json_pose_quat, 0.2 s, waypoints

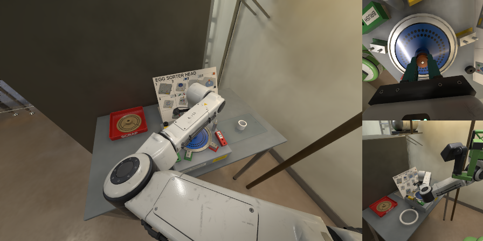R 794 -98 943, 0 0 -100, 91 -41 0, 27. Base. Camera 509 154 1444, 57 -35 -75, -52 -85 0
{"arm": {"position": [0.794, -0.098, 0.943], "rotation": [0.001, 0.840, 0.542, -0.001], "gripper": 0.027}, "base": [0.000, 0.000, 0.000]}

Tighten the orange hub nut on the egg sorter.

{"arm": {"position": [0.794, -0.099, 0.943], "rotation": [0.001, 0.948, 0.319, -0.002], "gripper": 0.000}}
